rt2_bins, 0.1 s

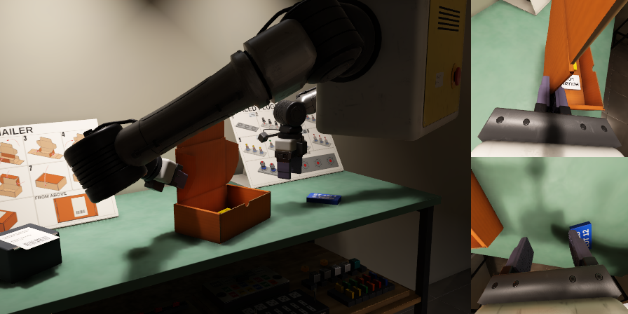R 387 -300 101, 0 0 -100, 7 -100 0, 63. L 518 34 136, -5 -86 -50, -100 6 0, 5. Base. Camera -285 900 442, 57 -79 -21, -81 -58 -2

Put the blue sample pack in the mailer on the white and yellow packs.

0 113 114 123 128 128 135 83 128 128 128 128 128 128 253 128 128 128
